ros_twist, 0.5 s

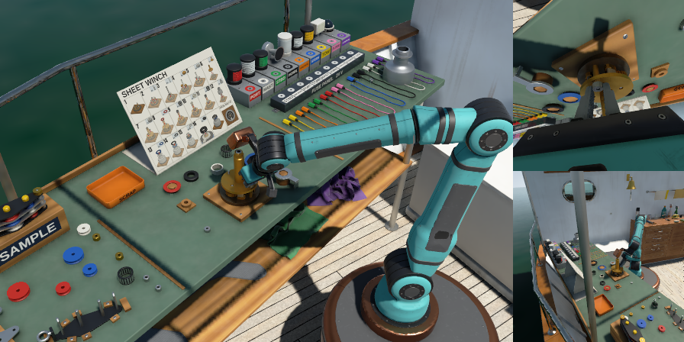R 440 359 91, 52 -1 -85, 1 100 -1, 18. Base. Camera -597 1037 1168, 64 -43 -64, -56 -83 0

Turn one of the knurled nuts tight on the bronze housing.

twist: {linear: {x: 0.002, y: 0.003, z: 0.000}, angular: {x: 0.01, y: -0.01, z: -1.62}}
gripper: {position: 0.000}
cmd_vel: {linear: {x: 0.000, y: 0.000}, angular: {z: 0.000}}
